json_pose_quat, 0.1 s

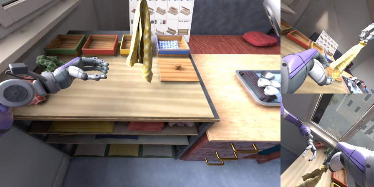R 590 8 377, 0 9 -100, 3 100 9, 0, tips 12 45 123, 22 47 125, 2 52 126, -13 47 121. L 512 122 175, 6 -98 -21, -100 -6 0, 36, tips 15 -22 124, 21 -72 126, 4 -73 125, -12 -72 121. Base. Head 0 50. Camera 197 0 435, 64 0 -77, 0 -100 0
{"right": {"position": [0.590, 0.008, 0.377], "rotation": [0.001, -0.014, -0.999, -0.046], "gripper": 0.000, "thumb": [0.012, 0.045, 0.123], "index": [0.022, 0.047, 0.125], "middle": [0.002, 0.052, 0.126], "ring": [-0.013, 0.047, 0.121]}, "left": {"position": [0.512, 0.122, 0.175], "rotation": [0.429, 0.566, -0.533, 0.460], "gripper": 0.036, "thumb": [0.015, -0.022, 0.124], "index": [0.021, -0.072, 0.126], "middle": [0.004, -0.073, 0.125], "ring": [-0.012, -0.072, 0.121]}, "base": [0.000, 0.000, 0.000], "head": [0.002, 0.872]}

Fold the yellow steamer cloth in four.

{"right": {"thumb": [0.021, 0.083, 0.099], "index": [0.018, 0.023, 0.111], "middle": [0.006, 0.036, 0.118], "ring": [-0.013, 0.048, 0.121]}, "left": {"position": [0.516, 0.120, 0.175], "rotation": [0.417, 0.584, -0.514, 0.471], "gripper": 0.027, "thumb": [0.015, -0.027, 0.124], "index": [0.021, -0.066, 0.126], "middle": [0.004, -0.068, 0.125], "ring": [-0.012, -0.067, 0.121]}, "head": [0.001, 0.872]}
